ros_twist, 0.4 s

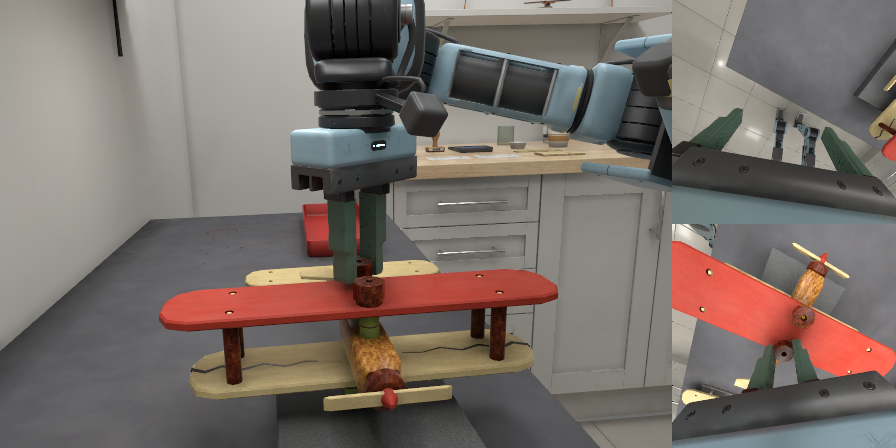R 532 -165 146, 0 -1 -100, 91 42 0, 25. L 445 169 203, 0 0 -100, 0 -100 0, 110. Base. Camera 713 254 288, -35 -91 -22, -93 36 -3

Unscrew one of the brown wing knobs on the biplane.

right_twist: {linear: {x: 0.000, y: 0.000, z: -0.002}, angular: {x: 0.01, y: 0.02, z: 2.10}}
right_gripper: {position: 0.000}
left_twist: {linear: {x: 0.000, y: 0.000, z: 0.000}, angular: {x: 0.00, y: 0.00, z: 0.00}}
left_gripper: {position: 0.110}
cmd_vel: {linear: {x: 0.000, y: 0.000}, angular: {z: 0.000}}
